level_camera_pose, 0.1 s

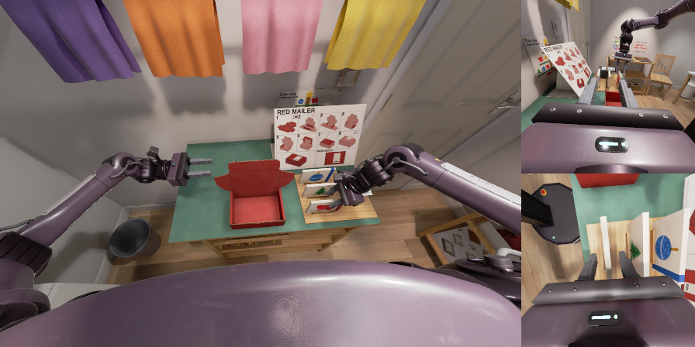R 273 616 292, -31 95 4, -7 -7 100, 40. L -181 487 352, 100 0 8, 8 0 -100, 40. Base. Head -5 56. Camera 1587, 0 83 56, 100 0 0
R568654323469595504493493600040 L455622338600500508508500400040 B500500500 E500500

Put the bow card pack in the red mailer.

R568659323469595499493499600040
